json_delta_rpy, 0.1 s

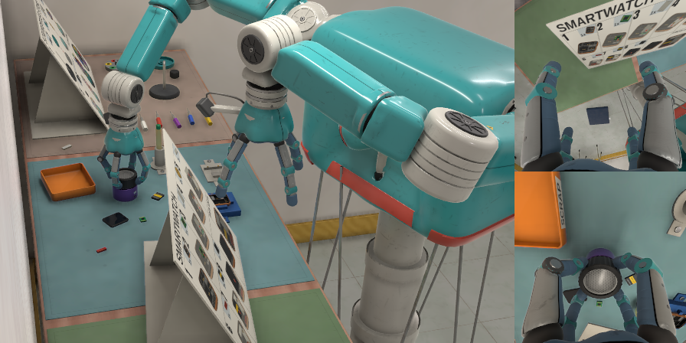R 332 -520 49, 1 -1 -100, -60 80 -1, 48, tips 0 -31 122, 31 0 122, 0 31 122, -31 0 122. L 415 50 365, 0 0 -100, 0 -100 0, 126, tips 0 73 123, 73 0 123, 0 -73 123, -73 0 123. Base. Camera 1090 857 991, -55 -66 -51, -79 61 5

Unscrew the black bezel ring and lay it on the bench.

{"right": {"position": {"x": -0.1, "y": -0.6, "z": 0.0}, "rotation": {"roll": 0.1, "pitch": -0.1, "yaw": 11.4}, "grip": 0.27}}
